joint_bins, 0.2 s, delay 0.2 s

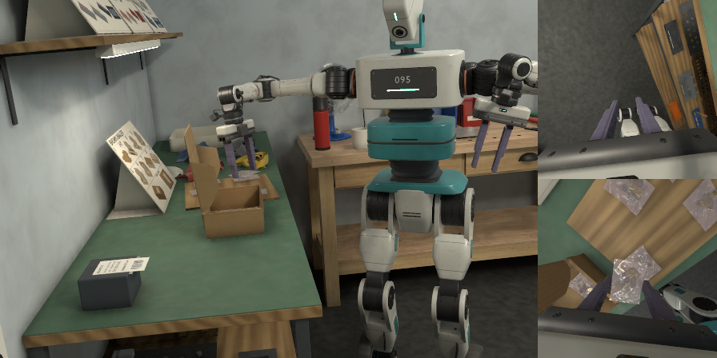R joints 105 102 -102 109 -85 93 -62, 308 -502 107, 1 12 -99, -94 35 4, 71. L joints 70 68 -55 117 -81 96 -121, 397 264 172, 4 -25 -97, 17 -95 26, 40. Torso joints 376. Base. Camera 1944 399 568, -87 -43 -26, -42 90 -8

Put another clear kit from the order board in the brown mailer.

121 92 130 110 122 121 108 122 128 128 128 128 128 128 128 79 128 128 128 128
